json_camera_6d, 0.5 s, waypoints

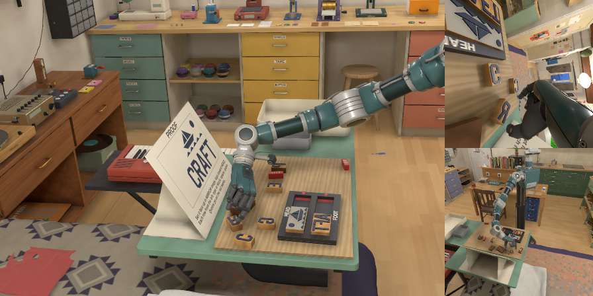R 34 186 1557, -44 88 19, 34 36 -87, 41, tips 15 8 124, 15 86 125, 6 44 74, -10 40 66, -21 39 59. Base. Camera 1762, -6 -90 -43
{"arm": {"position": [0.034, 0.186, 1.557], "rotation": [0.831, 0.321, 0.454, 0.339, 0.355, -0.871], "gripper": 0.041, "thumb": [0.015, 0.008, 0.124], "index": [0.015, 0.086, 0.125], "middle": [0.006, 0.044, 0.074], "ring": [-0.010, 0.040, 0.066], "little": [-0.021, 0.039, 0.059]}, "base": [0.000, 0.000, 0.000]}

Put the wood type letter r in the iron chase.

{"arm": {"position": [0.033, 0.195, 1.563], "rotation": [0.817, 0.320, 0.481, 0.365, 0.360, -0.859], "gripper": 0.041, "thumb": [0.015, 0.008, 0.124], "index": [0.015, 0.085, 0.125], "middle": [0.006, 0.044, 0.074], "ring": [-0.010, 0.040, 0.066], "little": [-0.021, 0.039, 0.059]}, "base": [0.000, 0.000, 0.000]}
